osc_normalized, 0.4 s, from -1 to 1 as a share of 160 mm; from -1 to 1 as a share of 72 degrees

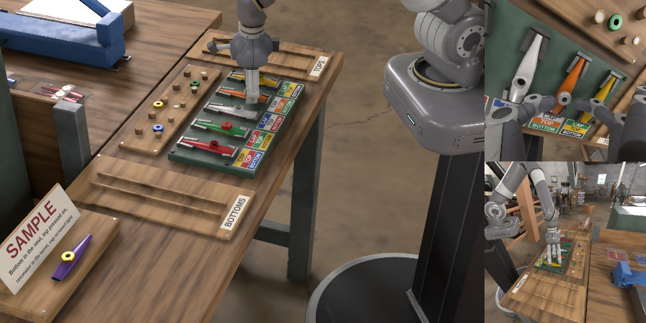R 405 -290 27, -3 -16 -99, -16 -97 16, 27, tips 0 -26 158, 30 123 158, 0 24 160, -30 124 157. Base. Camera 790 1213 976, -19 -78 -60, -97 23 1

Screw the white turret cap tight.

[0.006, -0.001, 0.003, -0.001, 0.002, 0.592, 0.65, 0.000, 0.000, 0.000, 0.000, 0.000, 0.000, 0.000, 0.000, 0.000, 0.000, 0.000, 0.000, 0.000, 0.000, 0.000]
